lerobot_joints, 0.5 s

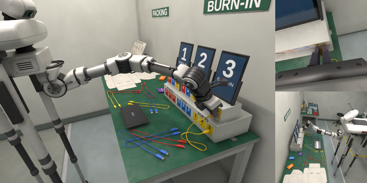R joints 1 100 98 65 -74 -75 -70, 893 -352 137, 52 0 -86, 1 -100 0, 9. Torso joints 599. Base. Camera 457 -784 546, 22 87 -45, 95 -29 -10
{"j1.pos": 0.9, "j2.pos": 100.3, "j3.pos": 98.2, "j4.pos": 65.0, "j5.pos": -73.9, "j6.pos": -74.9, "j7.pos": -70.0, "grip.pos": 8, "t1.pos": 598.9, "forward.pos": 0.0, "left.pos": 0.0, "turn_left.pos": 0.0}

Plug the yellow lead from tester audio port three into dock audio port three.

{"j1.pos": 0.5, "j2.pos": 100.5, "j3.pos": 98.2, "j4.pos": 66.0, "j5.pos": -73.2, "j6.pos": -74.5, "j7.pos": -70.8, "grip.pos": 22, "t1.pos": 599.0, "forward.pos": 0.2, "left.pos": -0.1, "turn_left.pos": 0.0}
